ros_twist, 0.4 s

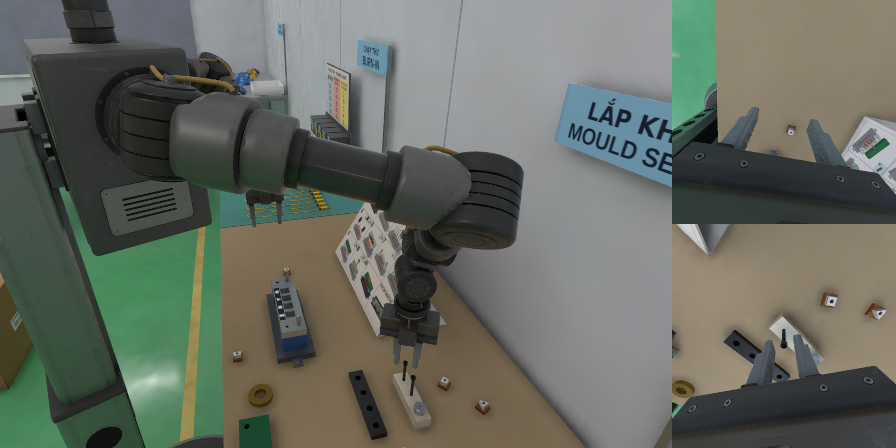R 431 -355 85, 0 0 -100, 62 -79 0, 27. L 440 275 144, 0 0 -100, 93 -37 0, 68. Base. Camera -53 -774 728, 52 72 -46, 81 -59 0

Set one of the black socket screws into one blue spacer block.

right_twist: {linear: {x: 0.000, y: 0.000, z: 0.000}, angular: {x: 0.00, y: 0.00, z: 0.00}}
right_gripper: {position: 0.000}
left_twist: {linear: {x: 0.001, y: 0.001, z: 0.000}, angular: {x: 0.00, y: 0.00, z: 0.00}}
left_gripper: {position: 0.068}
cmd_vel: {linear: {x: 0.000, y: 0.000}, angular: {z: 0.000}}
